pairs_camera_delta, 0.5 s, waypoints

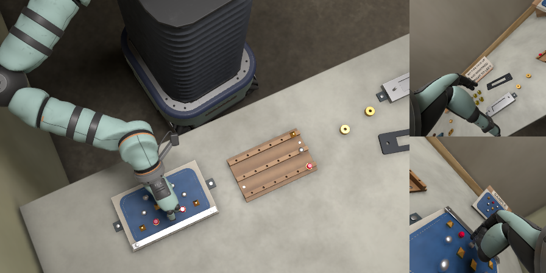R -70 163 1211, 10 45 89, 40 80 -45, 0, tips 18 37 67, 15 40 104, 5 37 63. L 426 -269 1067, 0 24 97, -54 -81 21, 81, tips 13 10 103, 18 -89 104, 3 -90 105. Base. Camera 1265, 0 -25 -97

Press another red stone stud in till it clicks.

R: position x=+15 y=-3 z=+12 rotation rx=+0.1 ry=+0.0 rz=+0.0 thumb thumb_x=+0 thumb_y=+0 thumb_z=+0 index index_x=+0 index_y=+0 index_z=+0 middle middle_x=+0 middle_y=+0 middle_z=+0 | L: position x=+1 y=+1 z=+1 rotation rx=+0.1 ry=-0.1 rz=+0.0 | base forward=+0 left=+0 turn_left=+0.0
